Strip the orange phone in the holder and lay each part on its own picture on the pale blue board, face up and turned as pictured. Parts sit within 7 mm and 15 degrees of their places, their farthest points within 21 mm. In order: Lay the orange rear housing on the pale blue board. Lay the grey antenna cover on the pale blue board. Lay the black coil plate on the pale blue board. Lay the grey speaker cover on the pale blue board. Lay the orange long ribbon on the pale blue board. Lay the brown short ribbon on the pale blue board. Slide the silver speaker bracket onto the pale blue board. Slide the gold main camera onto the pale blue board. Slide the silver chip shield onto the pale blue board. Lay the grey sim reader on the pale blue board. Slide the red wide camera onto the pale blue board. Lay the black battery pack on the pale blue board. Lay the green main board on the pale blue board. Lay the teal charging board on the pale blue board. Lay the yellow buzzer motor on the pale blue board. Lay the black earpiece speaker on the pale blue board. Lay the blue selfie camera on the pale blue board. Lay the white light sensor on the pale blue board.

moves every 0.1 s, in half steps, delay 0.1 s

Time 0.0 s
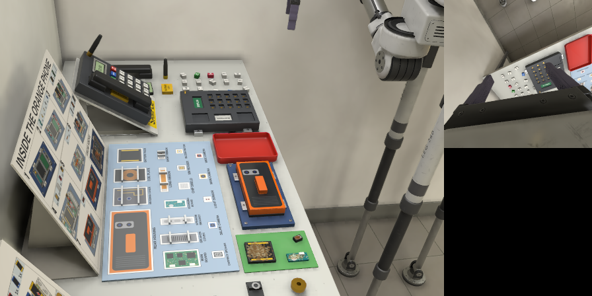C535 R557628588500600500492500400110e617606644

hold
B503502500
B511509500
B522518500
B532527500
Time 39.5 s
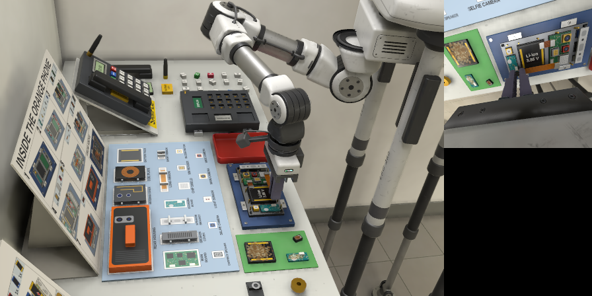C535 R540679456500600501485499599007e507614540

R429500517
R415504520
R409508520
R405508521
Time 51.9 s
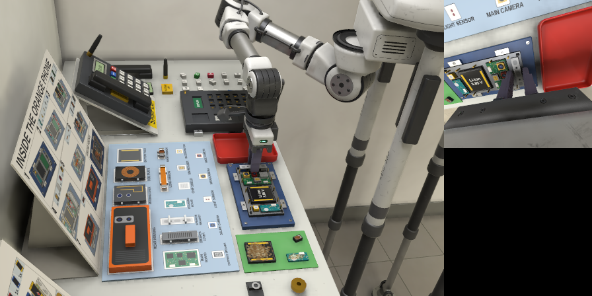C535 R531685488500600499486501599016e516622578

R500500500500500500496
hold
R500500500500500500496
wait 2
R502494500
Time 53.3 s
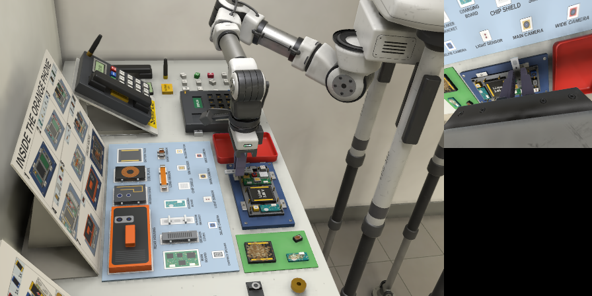C535 R519682477501600500486500599013e512621569

R420508420
R420510420
R420510420
R424512424
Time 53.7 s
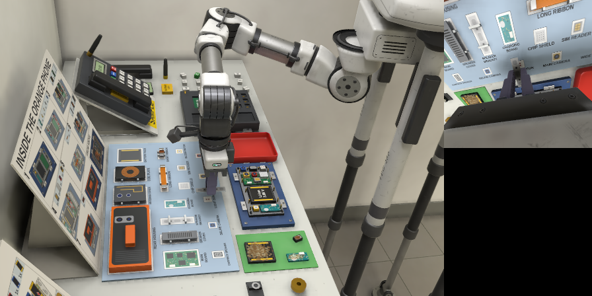C535 R502683460501600500486500599013e507622552

R427516428
R441516441
R460514462
R479510479
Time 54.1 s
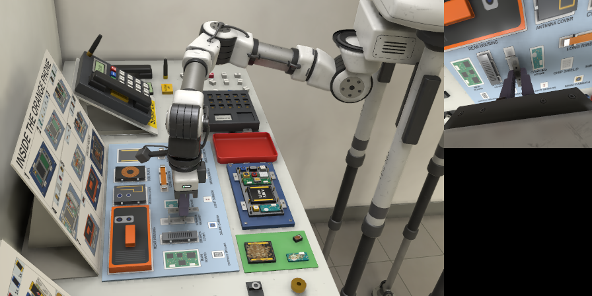C535 R488687447500600500486500599013e504625537

hold
R498502498
hold
hold
R500508502
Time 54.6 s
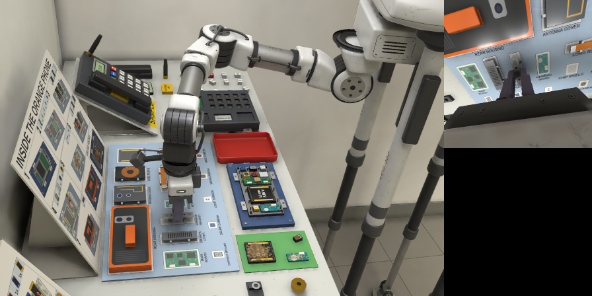C535 R487688445500600500486500599013e504627534

R500514502500500500510
R498512502500500500507
hold
R500500500
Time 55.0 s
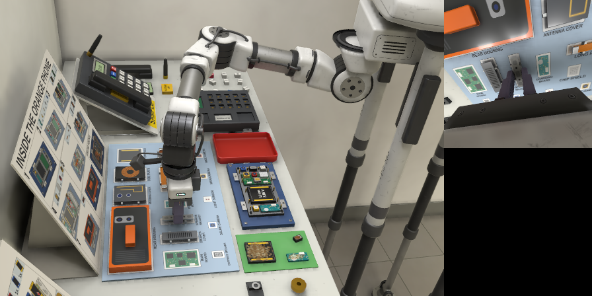C535 R486690445500600500486500599023e504628534

R500498500
R500490500
R502482500e500498500
R508480506
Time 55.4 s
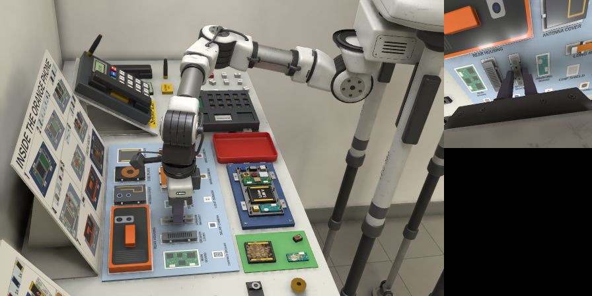C535 R486688445500600500486500599020e504627534

R517486517
R536486534
R554486547
R565488557
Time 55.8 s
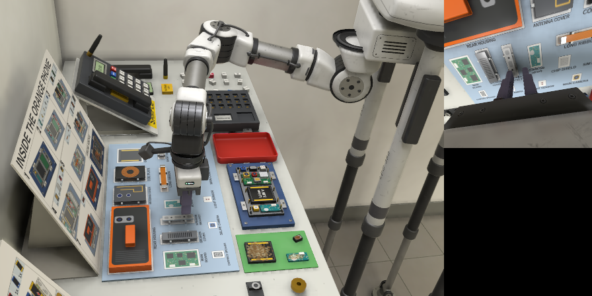C535 R494685452499600499486501599020e504625541

R569490561
R571490566
R573492566
R573494566
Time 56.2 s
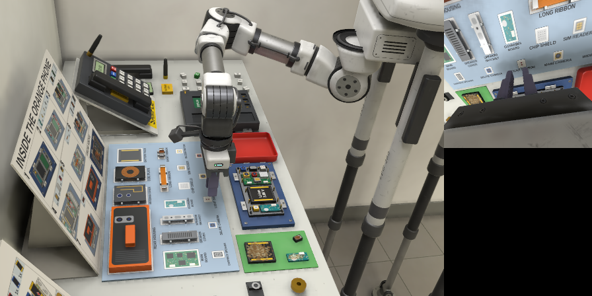C535 R507683463499600499486501599020e506622552

R573498564
R567500559e519498553
R561502555502500498500e516506547
R544506540e512504533
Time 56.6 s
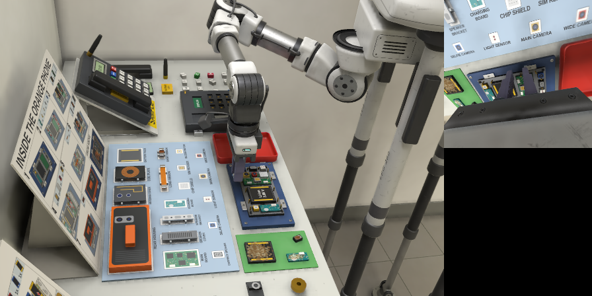C535 R523682477499600499486501599020e512621567

R527508523
R513504511
hold
R500500500
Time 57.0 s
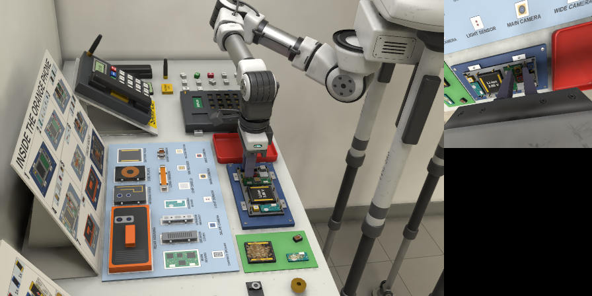C535 R527683481500600500486500599020e513621570

hold
hold
hold
R500506500
R500514500
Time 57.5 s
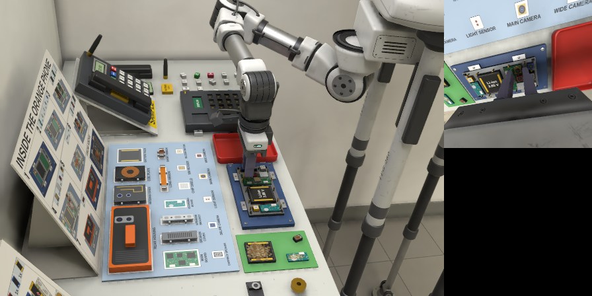C535 R526683481500600500486500599020e513621570

R500514500
R500510500
hold
hold
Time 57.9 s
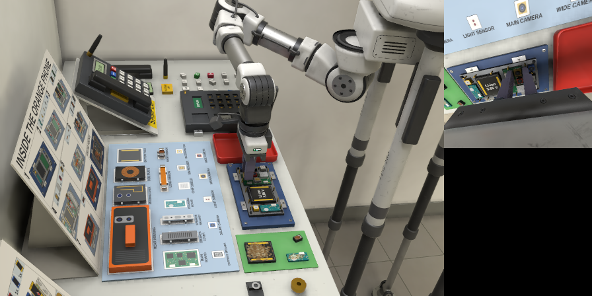C535 R526686481500600500486500599020e512622570

R500500500500500500496
hold
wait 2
R500500500500500500496
hold
